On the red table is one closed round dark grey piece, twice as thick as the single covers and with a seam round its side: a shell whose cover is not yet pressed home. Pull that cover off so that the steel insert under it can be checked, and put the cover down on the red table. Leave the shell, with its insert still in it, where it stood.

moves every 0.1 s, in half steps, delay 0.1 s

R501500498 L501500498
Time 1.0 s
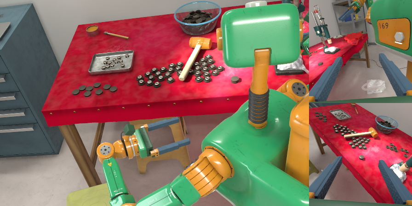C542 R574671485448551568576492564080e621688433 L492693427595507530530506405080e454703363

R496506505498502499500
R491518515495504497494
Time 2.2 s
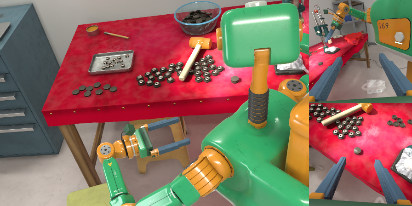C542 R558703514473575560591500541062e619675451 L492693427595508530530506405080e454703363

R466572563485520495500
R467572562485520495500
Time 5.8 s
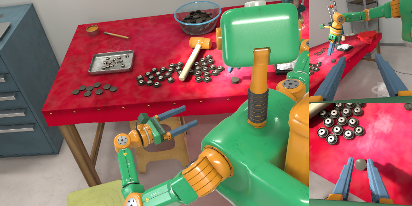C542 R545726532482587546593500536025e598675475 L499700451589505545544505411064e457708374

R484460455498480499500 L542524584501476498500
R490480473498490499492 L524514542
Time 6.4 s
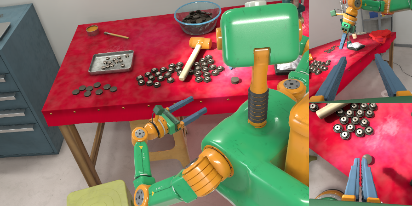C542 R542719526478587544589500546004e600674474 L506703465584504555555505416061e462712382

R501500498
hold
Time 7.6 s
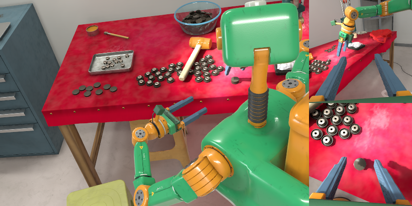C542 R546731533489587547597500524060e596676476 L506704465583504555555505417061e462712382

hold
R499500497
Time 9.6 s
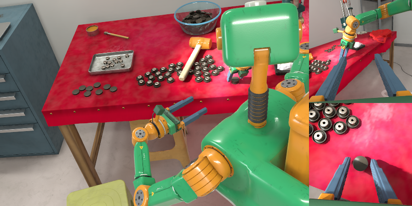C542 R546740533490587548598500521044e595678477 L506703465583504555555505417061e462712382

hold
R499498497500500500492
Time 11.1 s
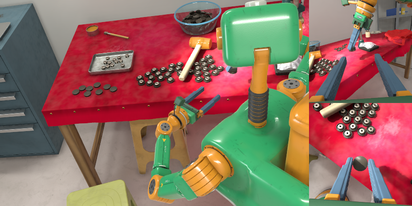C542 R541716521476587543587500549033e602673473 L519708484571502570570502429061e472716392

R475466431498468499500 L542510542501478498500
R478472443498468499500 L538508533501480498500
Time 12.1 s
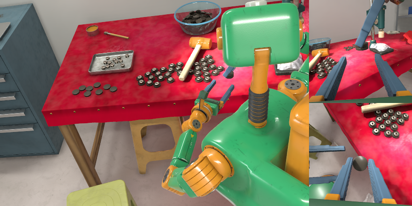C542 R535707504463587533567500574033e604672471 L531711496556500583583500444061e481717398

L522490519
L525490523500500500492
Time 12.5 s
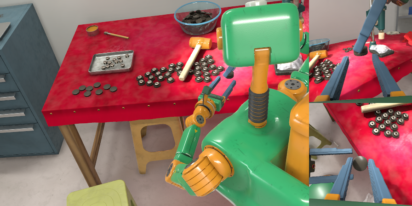C542 R535707504464587533567500574033e604672471 L535709500556500583583500444050e485715403

L510500511
L506500507
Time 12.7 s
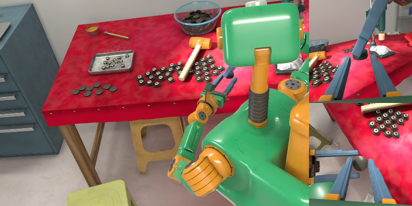C542 R535707504464587533567500574033e604672471 L537709503556500583583500444042e487713405

hold
L501498498
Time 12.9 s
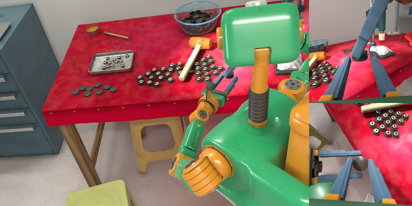C542 R535707504463587533567500574033e604672471 L538709504556500583583500444042e488713406

hold
L501498498500500500492
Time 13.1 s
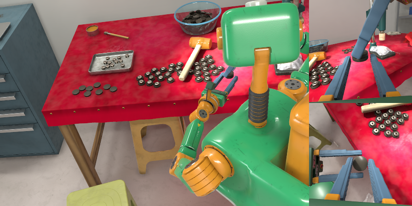C542 R535707504463587533567500574033e604672471 L538709504556500583583500444042e488713406

hold
L500498496500500500492
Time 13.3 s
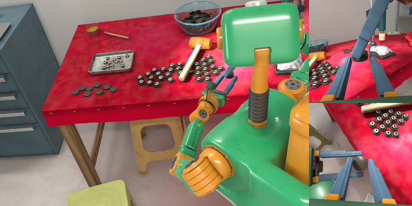C542 R535707504463587533567500574033e604672471 L538709504556500583583500444034e488713406

hold
L500498496502500501492
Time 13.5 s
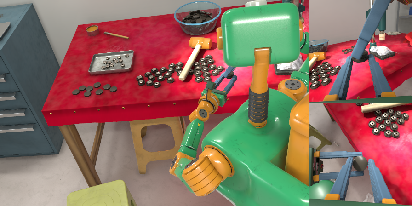C542 R535707504463587533567500574033e604672471 L538709504556501583583500444033e488712406

hold
hold
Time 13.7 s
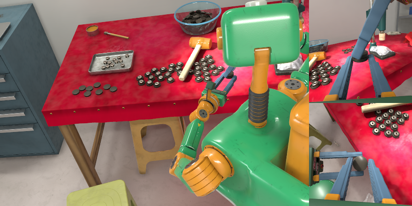C542 R535707504463587533567500574033e604672471 L538709504556500583583500444033e488713406

hold
R499496497
R499492497
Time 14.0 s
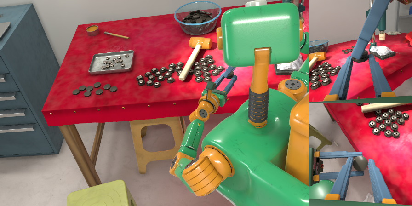C542 R535707504463587533567500574033e604672471 L538709504556500583583500444033e488713406

R499488497
R499484497
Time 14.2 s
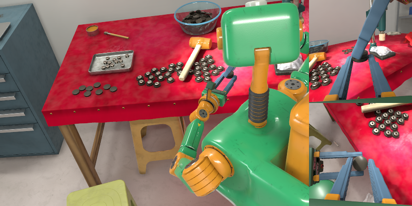C542 R535707504464587533567500574033e604672471 L538709504556500583583500444033e488713406

R499478497
R499480497
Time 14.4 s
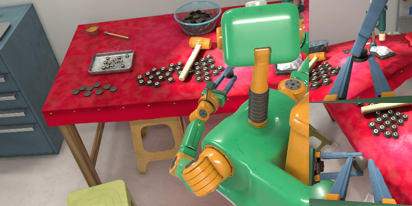C542 R535705504463587533567500574033e603672471 L538709504556500583583500444033e488713406

R499480497
R499482497
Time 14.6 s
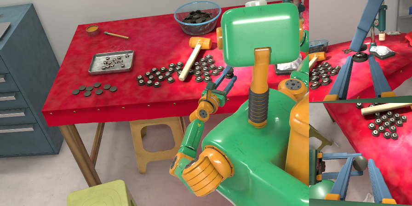C542 R535703504463587533567500574033e603671472 L538709504556500583583500444033e488713406

R500488496
hold
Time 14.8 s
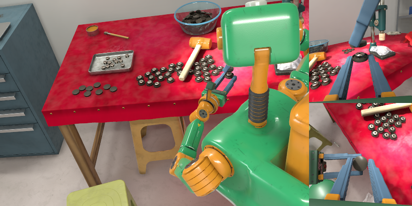C542 R535701504463587533567500574033e602671472 L538709504556500583583500444033e488713406

R501498498
hold
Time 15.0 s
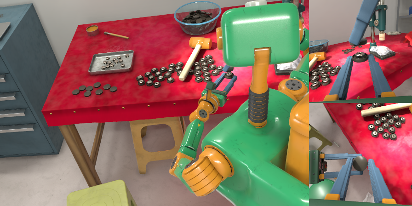C542 R535701504463587533567500574033e602671472 L538709504556500583583500444033e488713406

R503500499
R514500504
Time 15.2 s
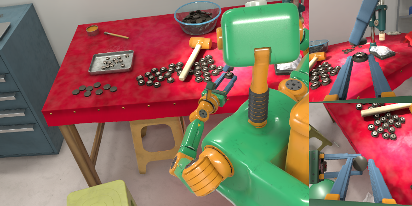C542 R535700504463587533567500574033e602671472 L538709504556500583583500444033e488713406

R528500511
R544498519500508500500
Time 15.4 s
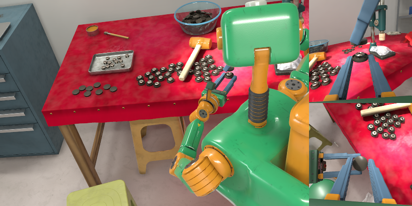C542 R536701504463587533567500574033e603671472 L538709504556500583583500444033e488713406

R558504527501516498500
R569520532501522498500
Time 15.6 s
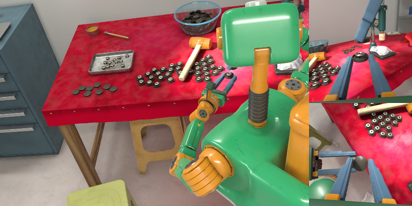C542 R540700507464587533569501573033e605671469 L538709504556500583583500444033e488713406

R571540533501526498500
R563564530500528500500e533508462
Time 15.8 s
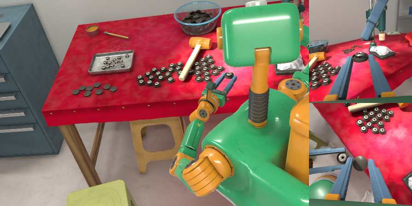C542 R547702510466587536574501568033e609672466 L538709504556500583583500444033e488713406

R549578523500526500500e525508470
R540586519501526498500e517506477
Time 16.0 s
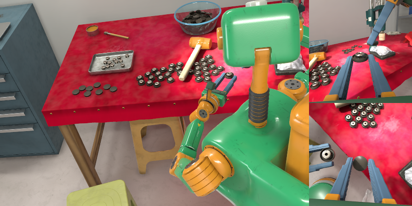C542 R554709514470587539580501560033e612672462 L538709504556500583583500444033e488713406

R534588516501526498500e510502487
R529586514501526498500e504502495
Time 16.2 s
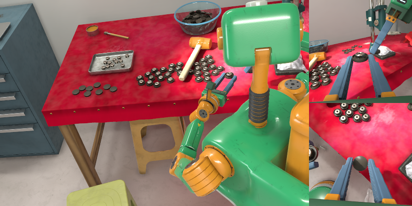C542 R559718517474587542585501553033e614673459 L538709504556500583583500444033e488713406

R523580508501526498500e500502504
R512568503500520500500
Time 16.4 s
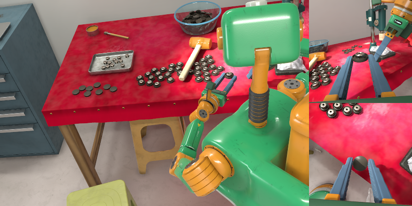C542 R562727518478587544590500544033e615673458 L538709504556500583583500444033e488713406

R504554500500514500500
R501536498
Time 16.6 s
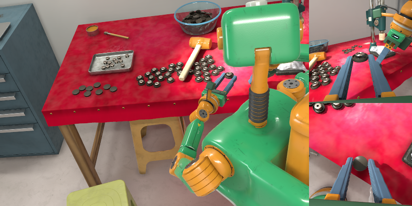C542 R564735519482587545593500537033e614673459 L538709504556500583583500444033e488713406

R499522497
R499510497
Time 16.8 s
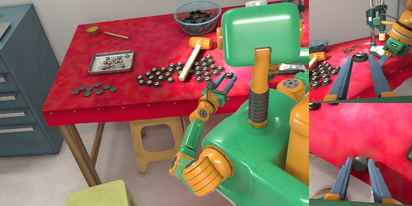C542 R564739519483587546594500535033e613674460 L538709504556500583583500444033e488713406

hold
R500500496500502500500
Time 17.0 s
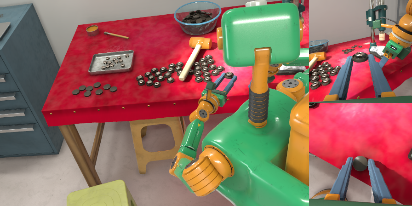C542 R564741519483587546594500535033e613674461 L538709504556500583583500444033e488713406

hold
hold
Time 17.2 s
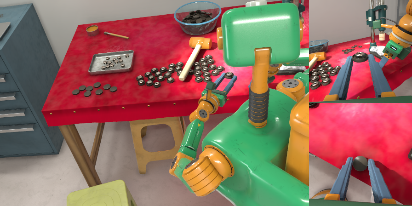C542 R564741519483587546594500534033e613674461 L538709504556500583583500444033e488713406

hold
R501502498
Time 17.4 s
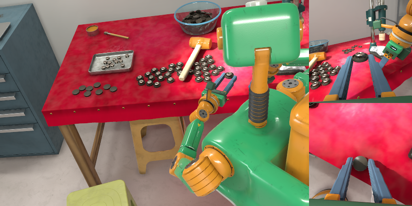C542 R564741519483587546594500534033e613674461 L538709504556500583583500444033e488713406

R500504500
R498506499
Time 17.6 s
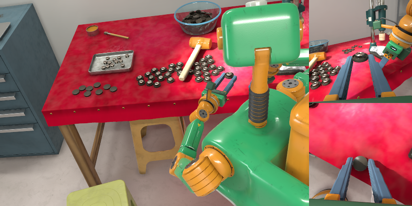C542 R564741519483587546594500534033e613674461 L538709504556500583583500444033e488713406

R499506497
R499498497
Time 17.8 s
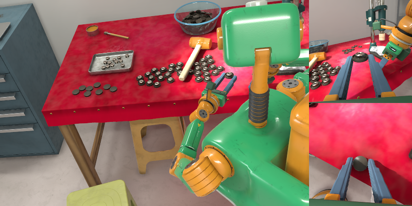C542 R564742519484587546594500534033e613674461 L538709504556500583583501444033e488713406

hold
hold
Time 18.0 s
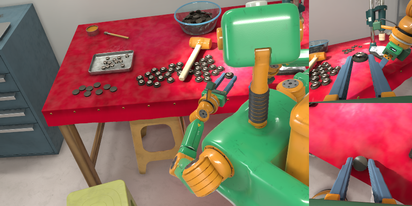C542 R564742519484587546594500534033e613674461 L538709504556500583583500444033e488713406

hold
hold
hold
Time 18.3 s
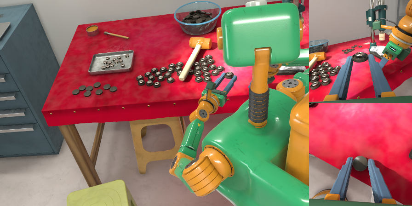C542 R564742519483587546594500534033e613674461 L538709504556500583583500444033e488713406

R499500497502500501513
hold
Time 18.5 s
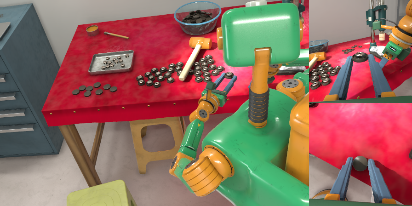C542 R564742519483587546594500534033e613674461 L538709504556500583583500444033e488713406

hold
hold
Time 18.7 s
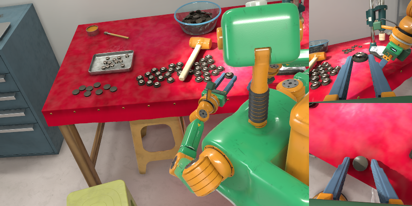C542 R564742519483587546594500534046e613674461 L538709504556500583583500444033e488713406

hold
R501498498
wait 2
R499484497
R500466496500498500500
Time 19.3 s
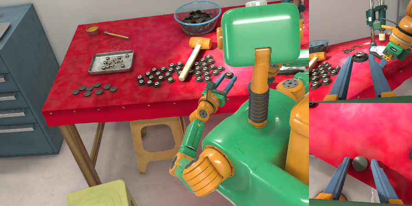C542 R564742519483587546594500534046e613674461 L538709504556500583583500444033e488713406

R498448495500492500500
R494434493500486500500
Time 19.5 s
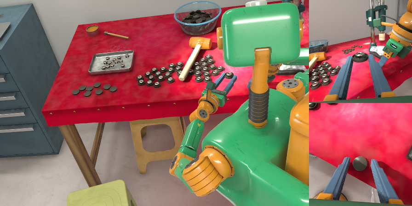C542 R564738519483587546594500534046e614673460 L538709504556500583583500444033e488713406

R486420491500480500500
R477410487500478500500
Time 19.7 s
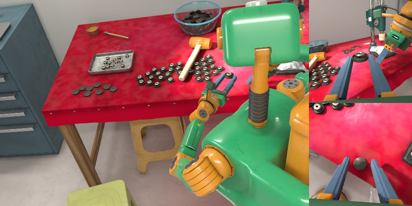C542 R564731519481587545592500539046e615673458 L538709504556500583583500444033e488713406

R473404483500476500500
R467406480500474500500
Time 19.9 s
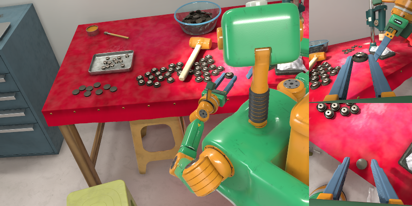C542 R562722518478587544589500545046e615672458 L538709504556500583583500444033e488713406

R456412475500474500500
R446424470500474500500
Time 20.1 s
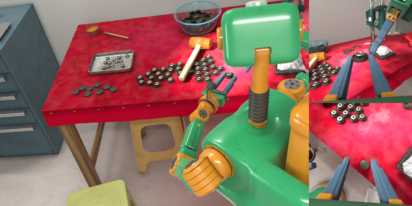C542 R559712516474587542585500553046e614672460 L538709504556500583583500444033e488713406

R430450465500474500500
R423478462500476500503
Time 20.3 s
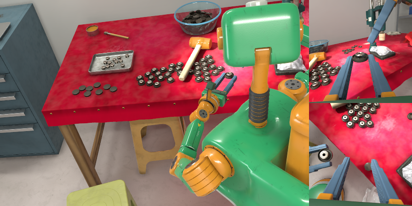C542 R553704513470587539580500561046e611672464 L538709504556500583583500444033e488713406

R427496462500478500500
R440504467500480500500
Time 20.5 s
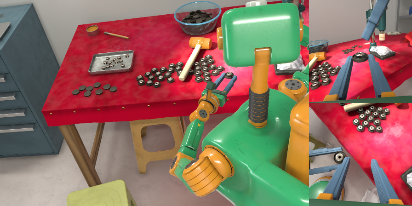C542 R545701509467587536574500567046e607671468 L538709504556500583583500444033e488713406

R456506475499486502500
R471506482
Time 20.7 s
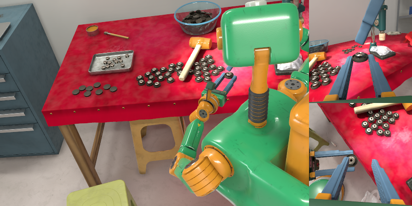C542 R539702506465587534569499572049e604671471 L538709504556500583583500444033e488713406

R485504489
R494500495
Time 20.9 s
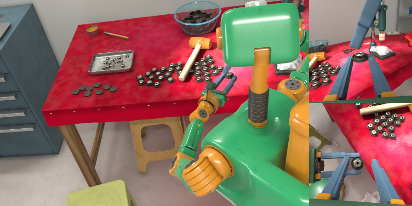C542 R536702504464587533567500574049e603671472 L538709504556500583583500444033e488713406

hold
hold
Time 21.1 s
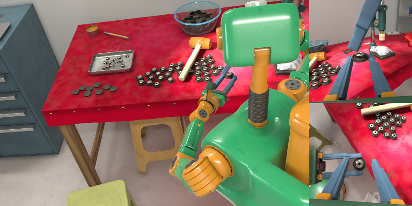C542 R535702504464587533567500574049e602671472 L538709504556500583583500444033e488713406

R500510496500500500497
R499520493500500500495
